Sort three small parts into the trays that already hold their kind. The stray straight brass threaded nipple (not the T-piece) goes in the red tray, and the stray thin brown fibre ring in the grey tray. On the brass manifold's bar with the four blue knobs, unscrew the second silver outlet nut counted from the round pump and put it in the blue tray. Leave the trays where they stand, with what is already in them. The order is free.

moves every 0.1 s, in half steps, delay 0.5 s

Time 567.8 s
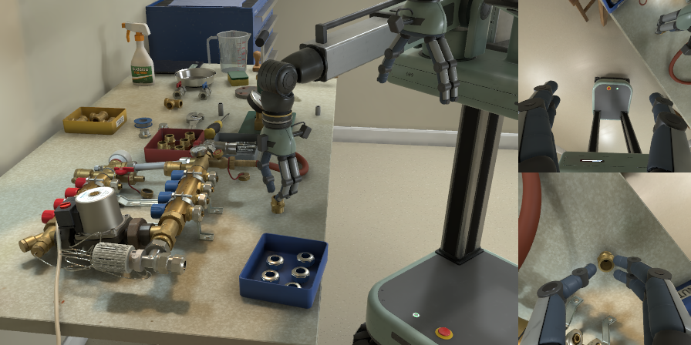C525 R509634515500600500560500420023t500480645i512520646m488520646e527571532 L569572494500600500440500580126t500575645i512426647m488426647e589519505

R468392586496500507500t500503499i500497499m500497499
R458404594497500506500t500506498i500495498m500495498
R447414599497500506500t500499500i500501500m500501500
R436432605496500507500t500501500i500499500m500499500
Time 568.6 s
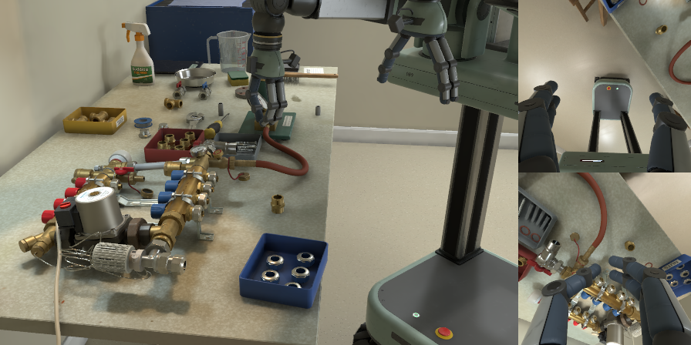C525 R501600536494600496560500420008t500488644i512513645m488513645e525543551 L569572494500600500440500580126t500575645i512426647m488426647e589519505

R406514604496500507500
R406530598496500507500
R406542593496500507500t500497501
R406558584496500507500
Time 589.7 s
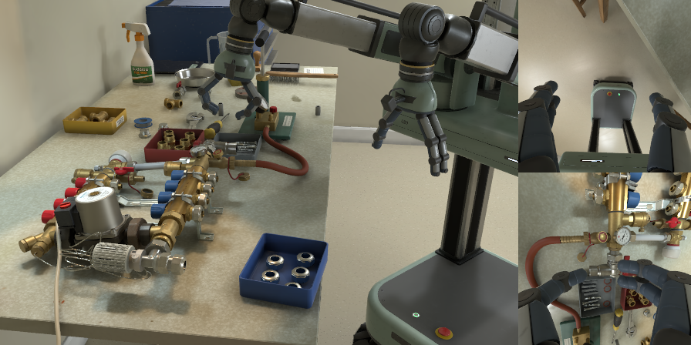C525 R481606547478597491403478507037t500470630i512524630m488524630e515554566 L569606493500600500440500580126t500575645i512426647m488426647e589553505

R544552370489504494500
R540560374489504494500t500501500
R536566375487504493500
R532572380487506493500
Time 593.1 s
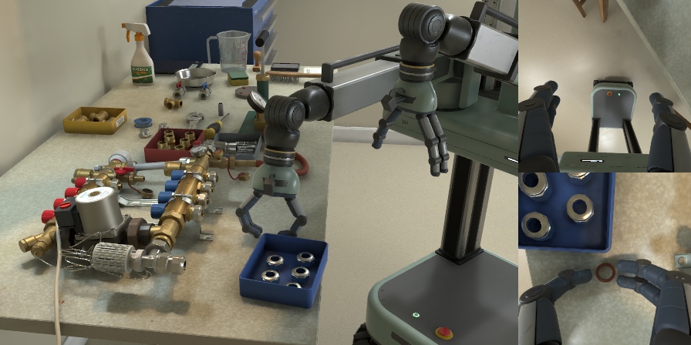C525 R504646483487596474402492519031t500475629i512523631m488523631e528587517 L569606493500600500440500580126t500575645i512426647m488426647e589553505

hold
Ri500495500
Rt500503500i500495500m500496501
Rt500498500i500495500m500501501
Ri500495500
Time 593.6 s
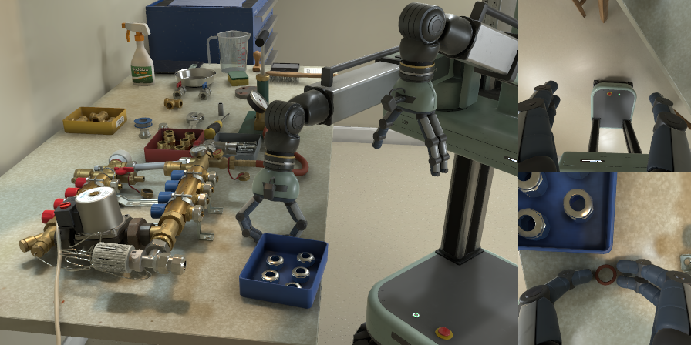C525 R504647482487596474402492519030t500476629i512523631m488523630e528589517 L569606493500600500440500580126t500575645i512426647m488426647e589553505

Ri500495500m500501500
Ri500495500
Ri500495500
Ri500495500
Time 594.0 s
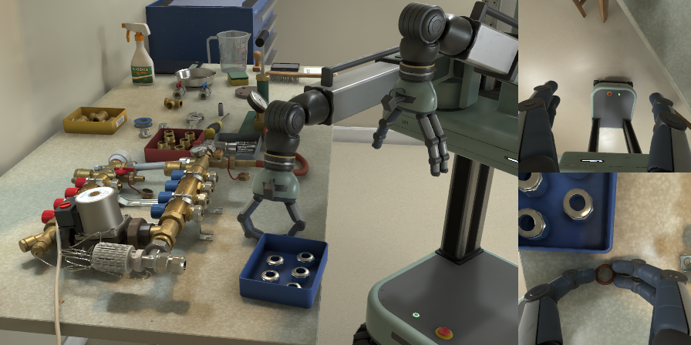C525 R504647483487596474402492519021t500480630i512517631m488519630e528589517 L569606493500600500440500580126t500575645i512426647m488426647e589553505

Ri500495500
Rt500502500i500498500
Rt500504499i500499499m500499500
Rt500506499i500499499m500497500
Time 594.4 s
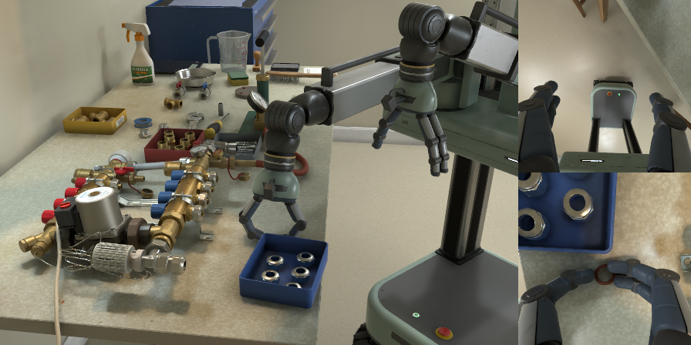C525 R504648482487596474402492519020t500478629i512511631m488519630e528589517 L569606493500600500440500580126t500575645i512426647m488426647e589553505

R500500500
Ri500499499
Ri500499499m500496499
hold
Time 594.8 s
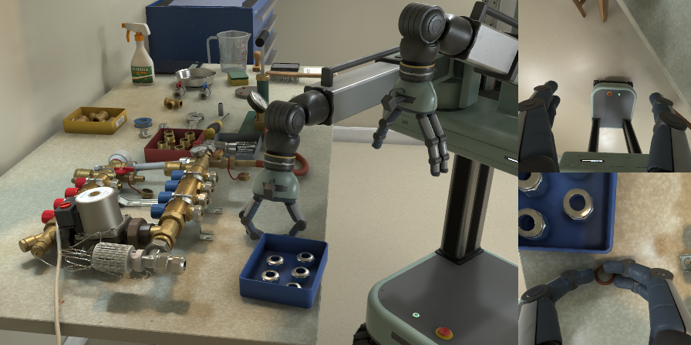C525 R504648482487596474402492519017t500479629i512507631m488519630e528589517 L569606493500600500440500580126t500575645i512426647m488426647e589553505

hold
R500492500
R500482500
R500466500
R500450503m500498500
R500430520500508500500t500501500i500499501m500499501
R500416540500516500500t500504501m500497501
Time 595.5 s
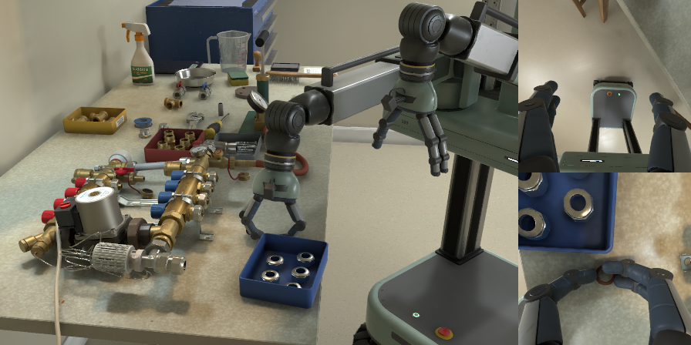C525 R504647482487596474402492519014t500481629i512505629m488519630e528589517 L569606493500600500440500580126t500575645i512426647m488426647e589553505

R502434541500516500500t500505501m500496501
R502460527t500505501i500499501m500496501
Rt500505500m500495500
Rt500504500m500495500
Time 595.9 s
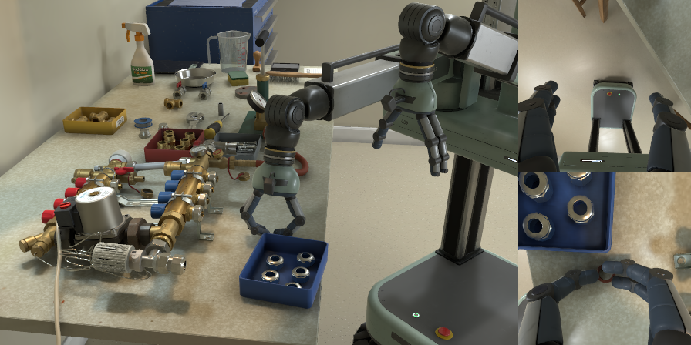C525 R504644482487596474402492519009t500484628i512505629m488516629e528586517 L569606493500600500440500580126t500575645i512426647m488426647e589553505

Rt500504500m500495500
R500500500t500491500i500513500m500507500
R500506494500498500500t500483500i500515499m500515500
R501516490500496500500i500516500
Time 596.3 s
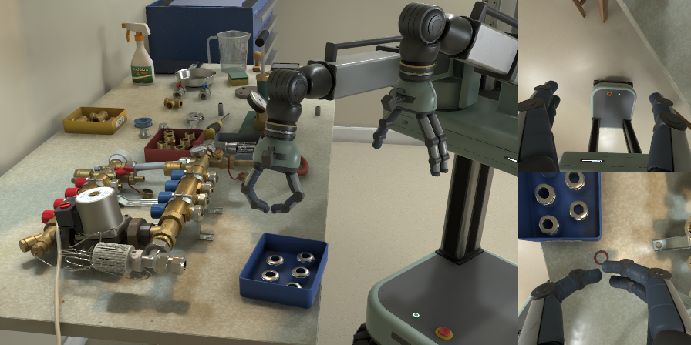C525 R504633488485596475404492526003t500489629i512504630m488513631e530577521 L569605493500600500440500580126t500575645i512426647m488426647e589553505

R500524483500494500500i500511500
R500532480500492500500
R498536476500490500500
R498540476499490499500
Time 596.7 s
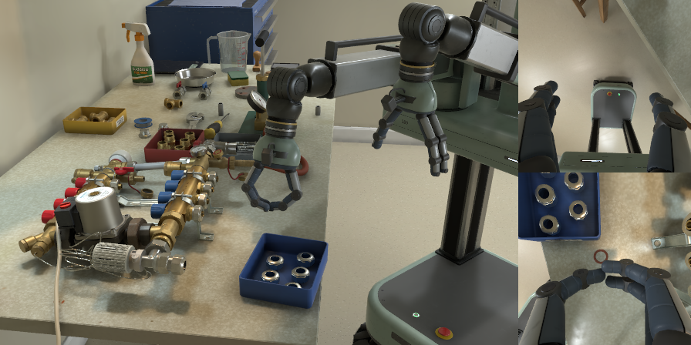C525 R504633488485596475404492526000t500492629i512504631m488508631e530577521 L569606493500600500440500580126t500575645i512426647m488426647e589553505

R500540480
R500536486499496501500
R501530493
R500524497
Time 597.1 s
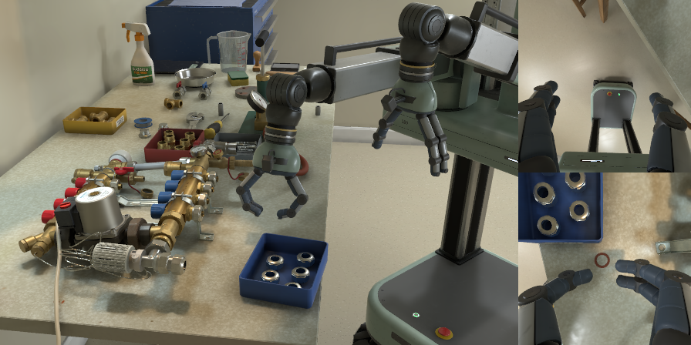C525 R504636486486596475403492524030t500476629i512522631m488523631e529579520 L569606493500600500440500580126t500575645i512426647m488426647e589553505

R500516500
R500512500
R500510500
R500508500
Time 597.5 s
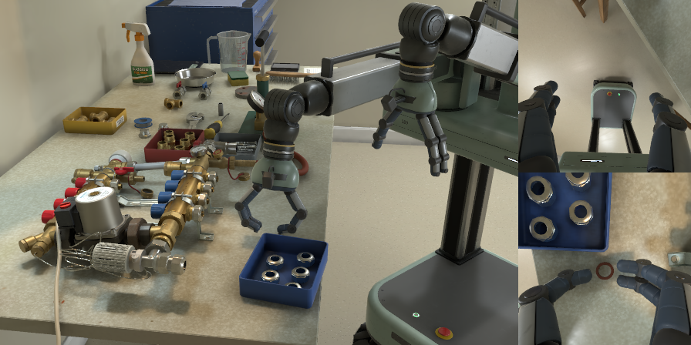C525 R503643482487596474402493519031t500475629i512523631m488523631e528585517 L569606493500600500440500580126t500575645i512426647m488426647e589553505

R499508501
R499506501
hold
R501504501
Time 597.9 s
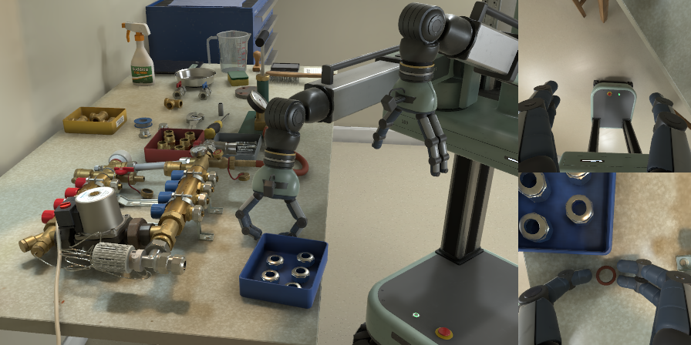C525 R504646482487596474402492519031t500475629i512523631m488523631e528588517 L569606493500600500440500580126t500575645i512426647m488426647e589553505

hold
hold
Rt500506501i500495500m500496501
hold
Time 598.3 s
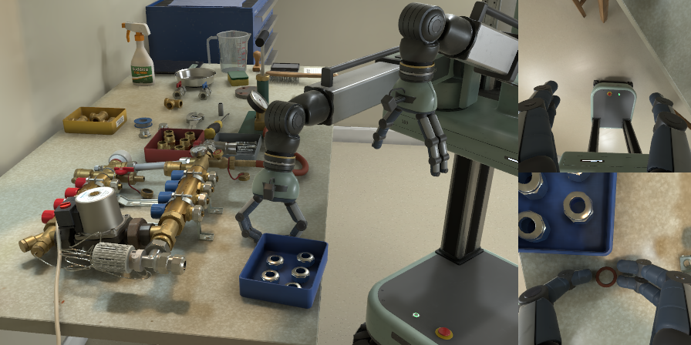C525 R503647482487596474402492519031t500475629i512523631m488523630e528589517 L569605493500600500440500580126t500575645i512426647m488426647e589553505

R499502501i500495500m500495500
R500502500t500503500i500495500m500495500
R500500500i500495500
Rt500498499i500500499m500499500
Rt500500498i500500499m500498499
hold
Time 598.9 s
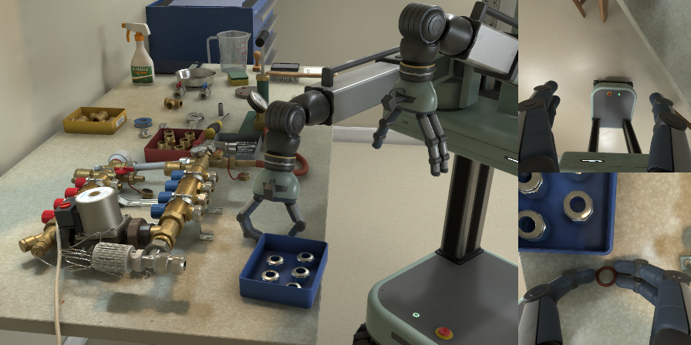C525 R504647482487596474402492519023t500480629i512520631m488521630e528589517 L569606493500600500440500580126t500575645i512426647m488426647e589553505

Rt500503499i500498500m500497500
hold
hold
hold
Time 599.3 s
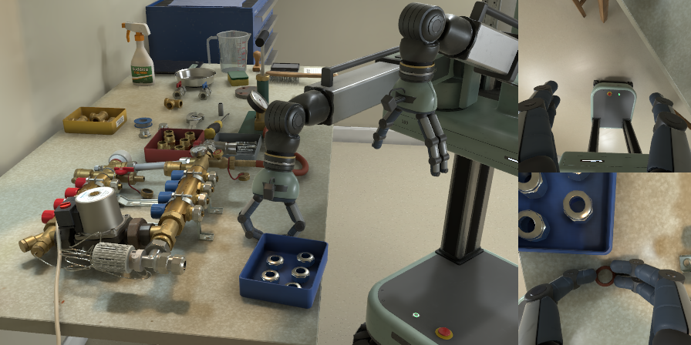C525 R503647482487596474402492519020t500480629i512516630m488519630e528589517 L569606493500600500440500580126t500575645i512426647m488426647e589553505

R501500504m500496499
R507502516t500503499i500499500
R513502530
R519506541
R522508547
R523510548
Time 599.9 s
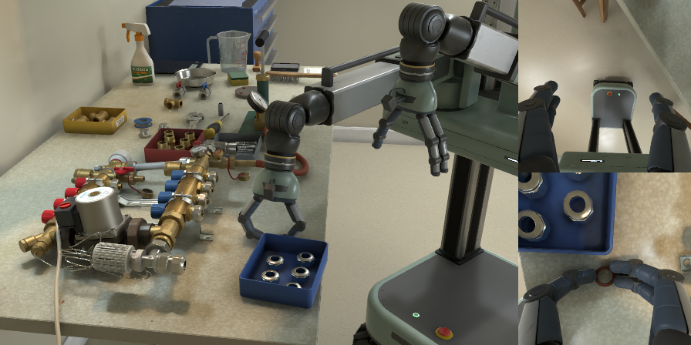C525 R504647482487596474402492519019t500481629i512515630m488519630e528589517 L569605493500600500440500580126t500575645i512426647m488426647e589553505

R523512548
R523514545
R520514539
R514514528
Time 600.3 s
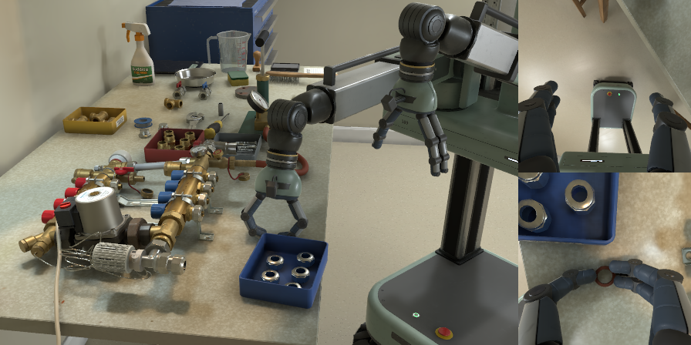C525 R505648485487596474402491519019t500481629i512514630m488519630e530589520 L569605493500600500440500580126t500575645i512426647m488426647e589553505

hold
hold
hold
R500504503
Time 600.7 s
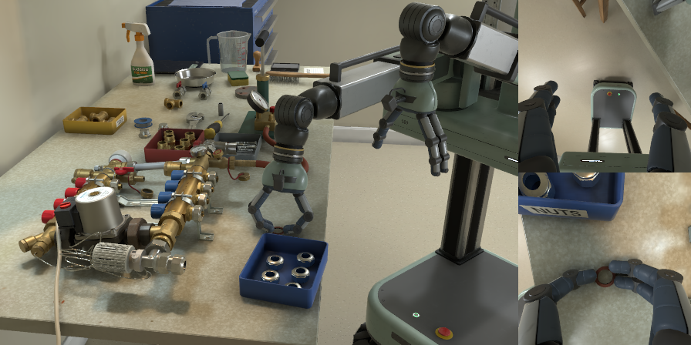C525 R508648492486595473402491519019t500481629i512514630m488520629e534590527 L569605493500600500440500580126t500575645i512426647m488426647e589553505

R501506504t500501500m500498500
Rt500499500m500501500
R501504504t500497500i500503500m500503500
R500496503500500497500t500495500i500505500m500505500
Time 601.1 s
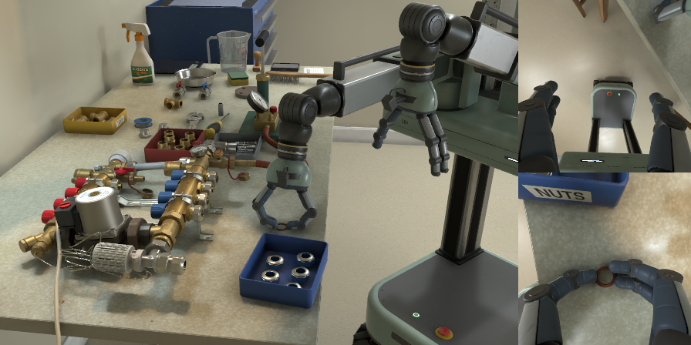C525 R510648495486596474402491519019t500481628i512514630m488520629e536590530 L569605493500600500440500580126t500575645i512426647m488426647e589553505

R500488503503502497500t500495501
R500484503508508494500t500496501m500504501
R500484503514512491500i500505500m500500501
R500486503521518487500t500499501i500505501
R500486503525522483500m500498501
R501486501527524481500m500499501
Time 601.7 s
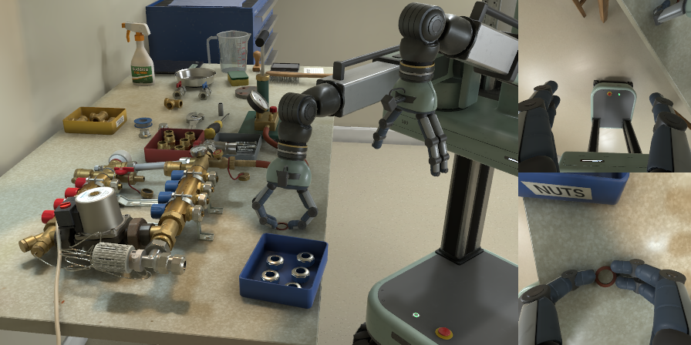C525 R510648496487596474402492519024t500479628i512517630m488523628e536590530 L569606493500600500440500580126t500575645i512426647m488426647e589553505

R501486501527524481500
R501488501523520486500i500501500
R501490501517514489500
R501494501510508493500
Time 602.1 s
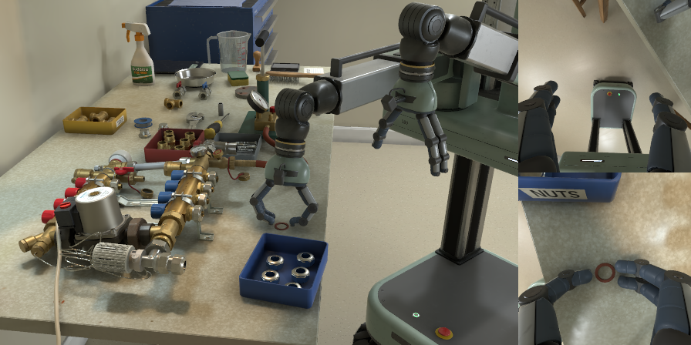C525 R510646497491598482403495525030t500476629i512522630m488524629e534587527 L569605493500600500440500580126t500575645i512426647m488426647e589553505

hold
hold
hold
hold
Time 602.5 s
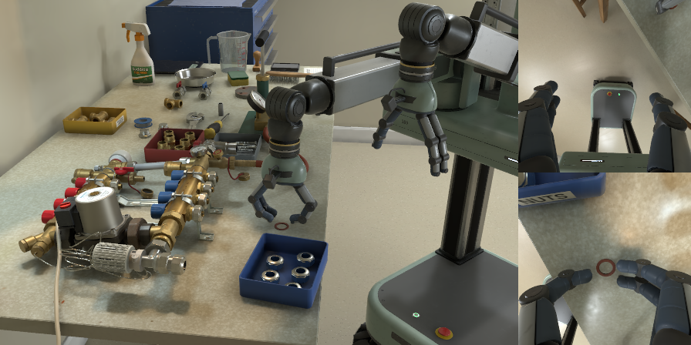C525 R511644497498600496407500536031t500475629i512523631m488523630e529584518 L569605493500600500440500580126t500575645i512426647m488426647e589553505

hold
R499508501
R499518501
R499522501
R499520501
R500516500
R500514500
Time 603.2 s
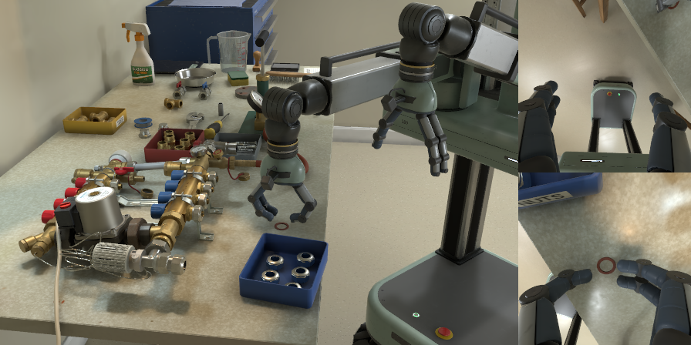C525 R511644497501600500408501539031t500475629i512524631m488523630e527584516 L569606493500600500440500580126t500575645i512426647m488426647e589553505

hold
R501504501
hold
hold
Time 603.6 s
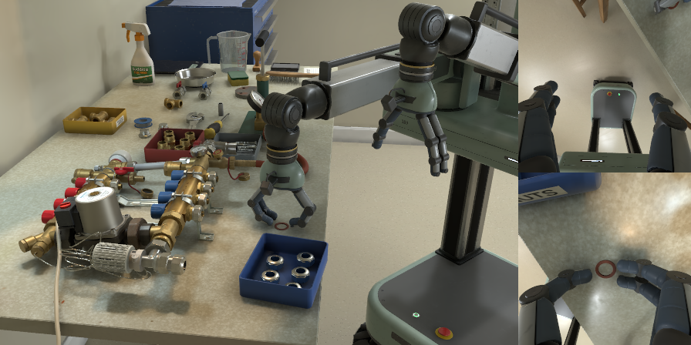C525 R511647498501600500408501539031t500475629i512524631m488523630e527586516 L569606493500600500440500580126t500575645i512426647m488426647e589553505

Rt500505500i500496500m500496500
hold
Ri500496500m500496500
R500500500t500503501i500496501m500496501
Ri500496501m500496501
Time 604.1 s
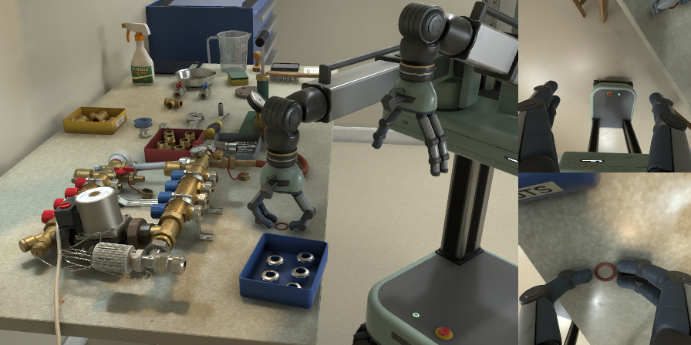C525 R511648498501600500408501539031t500476629i512523630m488523630e527588516 L569606493500600500440500580126t500575645i512426647m488426647e589553505

Ri500496501m500496501
R500502500t500499499i500500499m500500499
Rt500502497i500499498m500498498
hold
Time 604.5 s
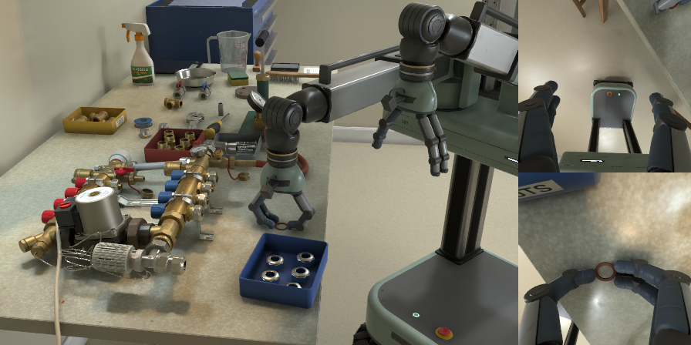C525 R511648498501600500408501539022t500480629i512519630m488519630e527588516 L569606493500600500440500580126t500575645i512426647m488426647e589553505

Rt500504499i500497500m500497500
Rt500503499i500497500m500497500
hold
hold
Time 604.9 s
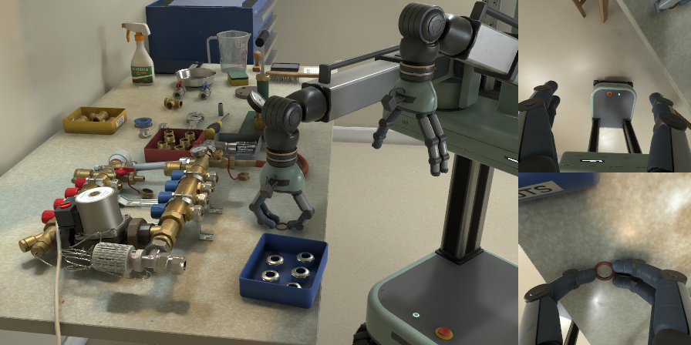C525 R511648498501600500408501539021t500480630i512518631m488518631e527587516 L569606493500600500440500580126t500575645i512426647m488426647e589553505

R500492500
R500482500
R500466500
R500450503500502500500
R494426514500508500500
R487406533500514500500
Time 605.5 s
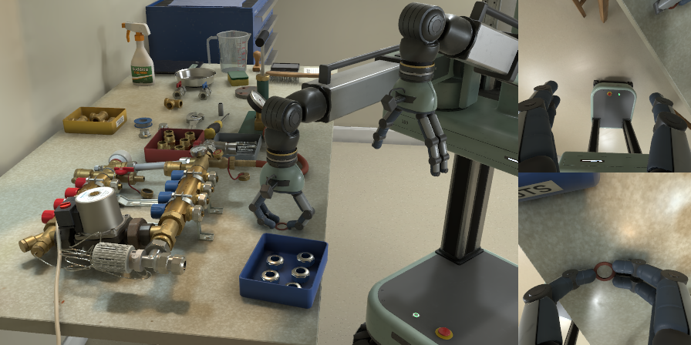C525 R511648498501600500408501539021t500480629i512518630m488518630e527588516 L569605493500600500440500580126t500575645i512426647m488426647e589553505

R476396561500526500500
R469396585500538500500
R461406605501546499500
R458414613501550499500
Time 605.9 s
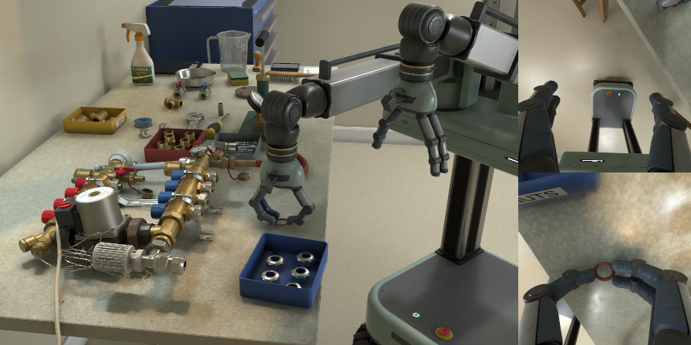C525 R511644498501600500408501539020t500480629i512518631m488518631e527584516 L569606493500600500440500580126t500575645i512426647m488426647e589553505

R454430623503550500500
R454442629503550500500
R451460635501550501500
R451476638500550500500
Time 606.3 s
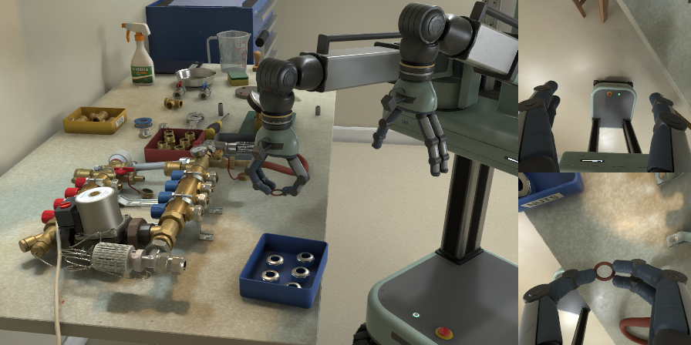C525 R508629505501600500413501550020t500480629i512518631m488518631e525571523 L569606493500600500440500580126t500575645i512426647m488426647e589553505

R450488639500550500500
R449498640501550499500
R449506640503550500500
R450516639503550500500
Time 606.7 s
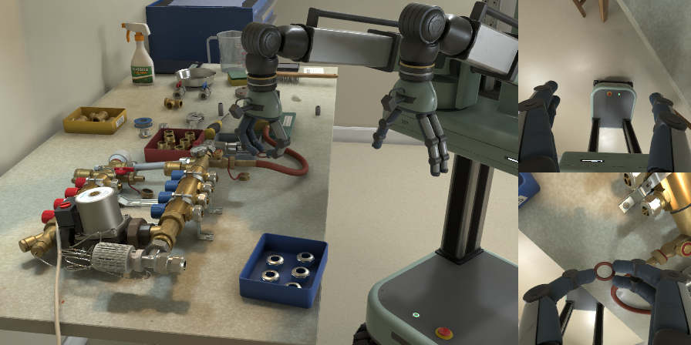C525 R501618521501600500428501569020t500480629i512518631m488518631e519561539 L569606493500600500440500580126t500575645i512426647m488426647e589553505

R451526638501550501500
R451536635501550501500
R453548633501552501500
R456558628501552501500
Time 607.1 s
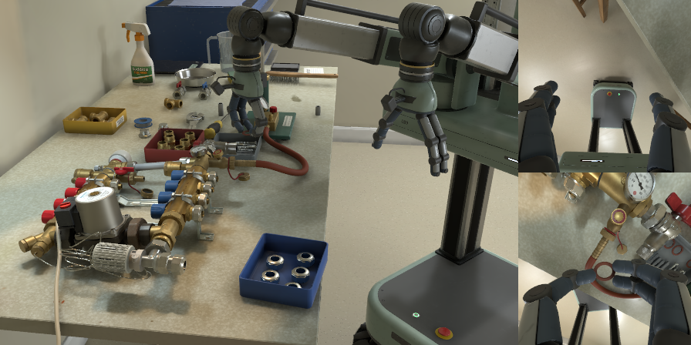C525 R492614546501600499452501588020t500480629i512518631m488518631e513559559 L569606493500600500440500580126t500575645i512426647m488426647e589553505

R457568620500550500500
R463570609500546500500
R468562589501538499500
R476548567503528500500
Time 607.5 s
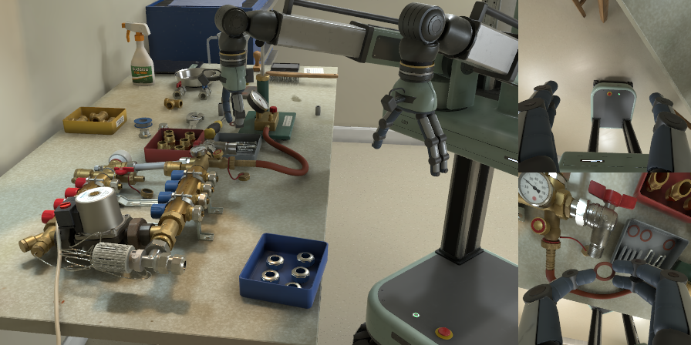C525 R484618568501600500479500598020t500480629i512518631m488518631e506562577 L569606493500600500440500580126t500575645i512426647m488426647e589553505

R486530540501516501500
R493514518501508501500
hold
hold
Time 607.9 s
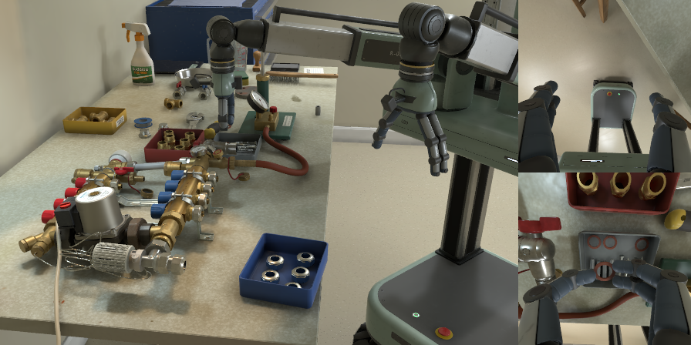C525 R477628588501600499506501600020t500480629i512518631m488518631e500571594 L569605493500600500440500580126t500575645i512426647m488426647e589553505

R501498499
hold
hold
Rt500503499i500497498m500497498
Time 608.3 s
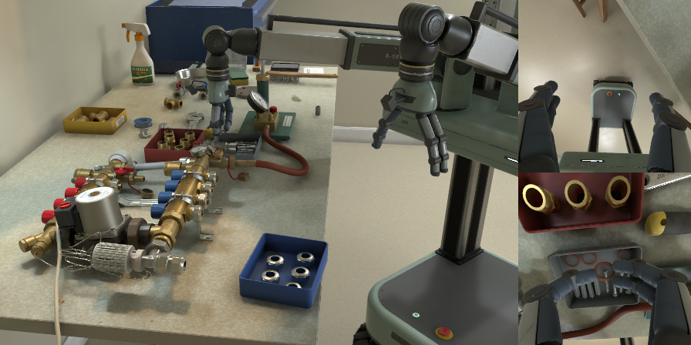C525 R474635596501600500519500598020t500480629i512518631m488518631e498576601 L569605493500600500440500580126t500575645i512426647m488426647e589553505

R501498499
hold
R503498497
hold
R501498499
hold
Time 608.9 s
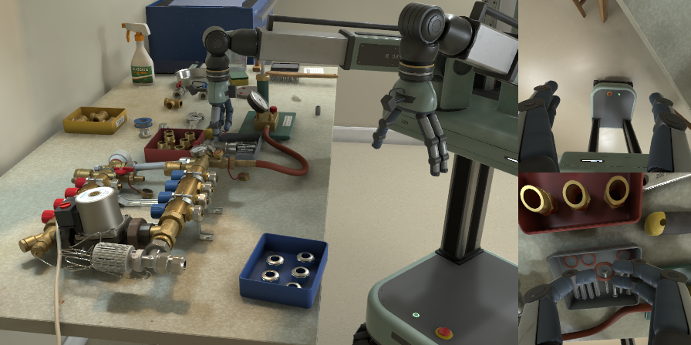C525 R474635596501600500519500598020t500480629i512518631m488518631e498576601 L569606493500600500440500580126t500575645i512426647m488426647e589553505

hold
R503516500500494500500
R506534500500490500500
R506548500500490500500
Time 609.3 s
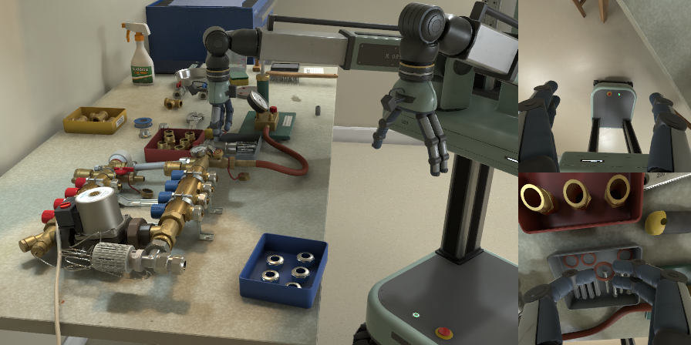C525 R474635596501600500519500598020t500480630i512517630m488517630e498576600 L569606493500600500440500580126t500575645i512426647m488426647e589553505

R506548500
R503542500
R501532499
R500520500
hold
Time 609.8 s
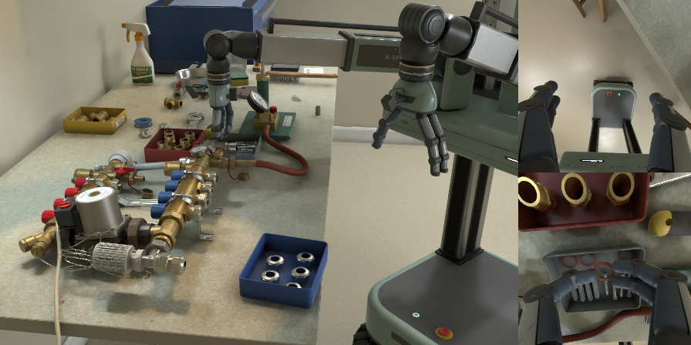C525 R474638596501600500516500599020t500480630i512517630m488517630e498578600 L569606493500600500440500580126t500575645i512426647m488426647e589553505

hold
hold
hold
Rt500502499i500499499m500499499 L492500500494506503500t500488500i500512500m500512500
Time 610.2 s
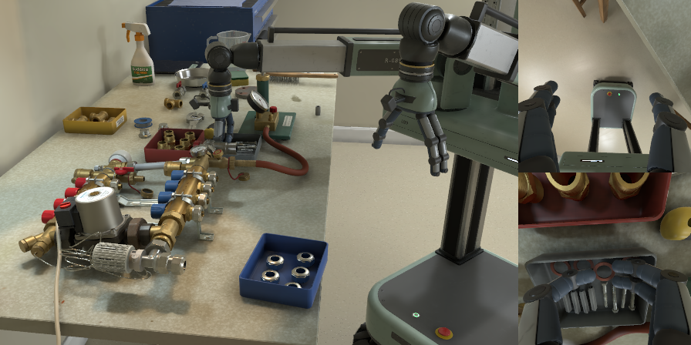C525 R475645596501600500514500599020t500480630i512517630m488517630e499584601 L569605493500600500440500580126t500575645i512426647m488426647e589553505

Rt500501500i500499500m500499500 L482502502487512504500
Rt500498500i500502500m500502500 L469504503480522506500t500489500i500511500m500511500
R501496499t500496500i500504500m500504500 L460504503475528509500t500493499i500510499m500510499
R501486499 L452506503470534510500t500494500i500511500m500511500
R501472499i500503500m500503500 L449506503468536513500t500494500i500511500m500511500
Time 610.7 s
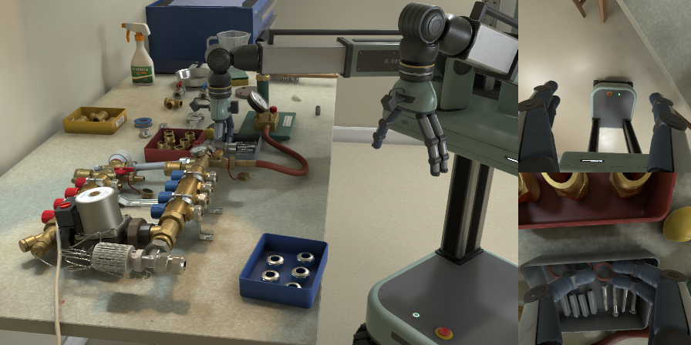C525 R475646596501600500514500599020t500480630i512517630m488517630e499586601 L569606493500600500440500580126t500575646i512426647m488426647e589553505

R500452500 L449508503468536513500t500494500i500512500m500512500
R500434500t500500499m500501500 L449508503468536513500t500493500i500512500m500512500
R500408500 L449508503468538513500t500492500i500512500m500512500
R500386500t500501500 L449508503468538513500t500491500i500512500m500512500
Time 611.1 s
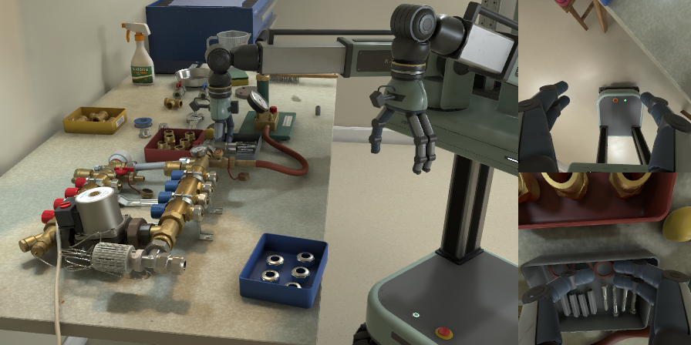C525 R475646596501600500514500599025t500477630i512520630m488519630e499586601 L564606494496599490450507586101t500560646i512442647m488442647e588554510

R500368500 L449508503466538514500t500491500i500512500m500512500
R500362500 L449508503466536514500t500491500i500512500m500512500
R500362500 L449510503466536514500t500491500i500505500m500505500
R499370499 L449508503468536513500t500489500i500505500m500505500
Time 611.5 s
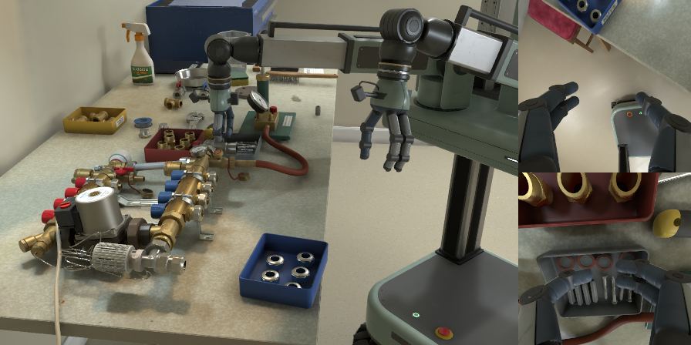C525 R475638596501600500514500599028t500476629i512522630m488521630e499581600 L556608494486596474467520592079t500553646i512456647m488456647e586557518

R500392500 L449508503468536513500t500488500i500504500m500504500
R501418499 L449508503468536513500t500495500i500501500m500501500
R501450499 L449510500466538512500t500494499i500507499m500507499
L449510500466538512500t500495500i500501500m500501500
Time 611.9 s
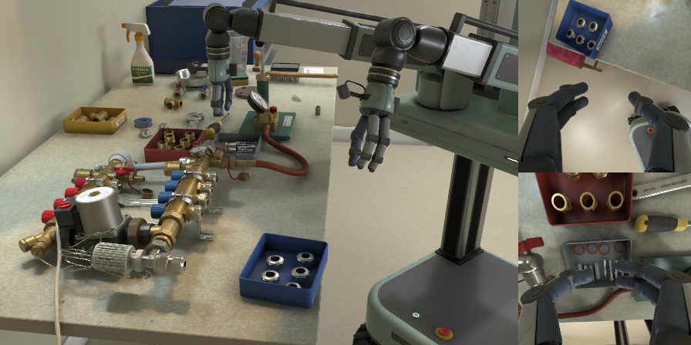C525 R475618596501600500514500599028t500477630i512522630m488522630e498565600 L547609494473588461484536592055t500542646i512470647m488470647e586562525

L449510500466538512500t500492498i500505499m500505499
L451510502468536513500t500497500i500499500m500499500
L451508502468536513500
L449510500468536513500
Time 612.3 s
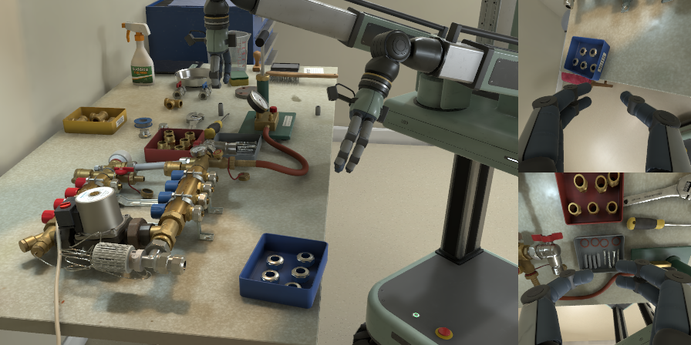C525 R474602596501600500514500599028t500477630i512522630m488522630e497549600 L538610494458578453499551586041t500532646i512473647m488473647e587568529

L449510500468538513500
L450510499468538513500i500499500m500499500
L450510499468538513500
L449508498466536514500
